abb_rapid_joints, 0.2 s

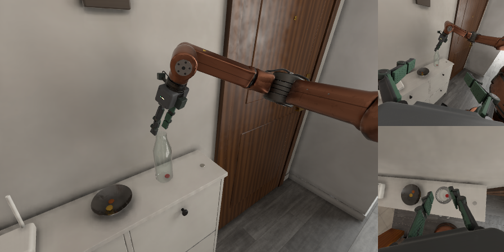R joints 44 75 -20 85 -115 89 36, 625 -519 253, 39 -18 -91, -42 -91 0, 49. L joints 52 44 -10 100 118 -76 135, 590 71 438, -2 -96 -26, -98 7 -17, 138. Torso joints 516. Camera 413 71 574, 15 -88 -46, -98 -17 0
T_ROB_R: MoveAbsJ [43.6,75.0,-20.4,85.2,-114.7,89.3,36.3], vmax, fine, tool0;
T_ROB_R: g_MoveTo 49.5;
T_ROB_L: MoveAbsJ [52.4,44.4,-9.7,99.7,117.7,-75.8,134.7], vmax, fine, tool0;
T_ROB_L: g_MoveTo 138.0;
Set_torso [515.9];

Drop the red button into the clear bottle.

T_ROB_R: MoveAbsJ [45.4,75.7,-20.1,85.4,-113.9,91.3,36.3], vmax, fine, tool0;
